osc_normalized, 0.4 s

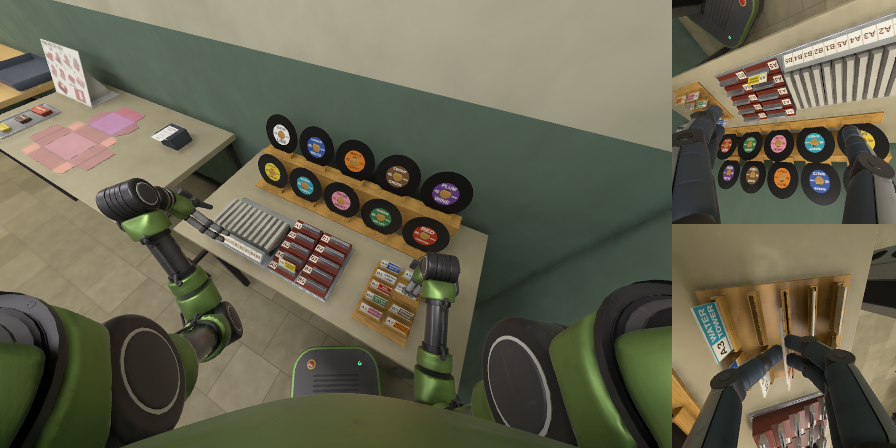R 346 -259 109, -17 20 -97, -84 48 25, 0, tips 0 -8 145, 12 8 147, -12 8 146. L 502 362 315, 16 -42 -89, 82 56 -12, 126, tips 0 75 145, 12 -74 147, -12 -74 147. Base. Camera 104 -1 878, 56 -1 -83, -2 -100 0

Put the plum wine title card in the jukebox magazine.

[0.128, 0.498, 0.085, 0.044, 0.068, 0.014, 1.00, 0.000, 0.000, 0.000, 0.000, 0.000, 0.000, 0.000, 0.000, 0.000, 0.000, 0.000, 0.000, 0.000, 0.000, 0.000, -1.00, 0.000, 0.000, 0.000, 0.000, 0.000, 0.000, 0.000, 0.000, 0.000, 0.000, 0.000, 0.000]
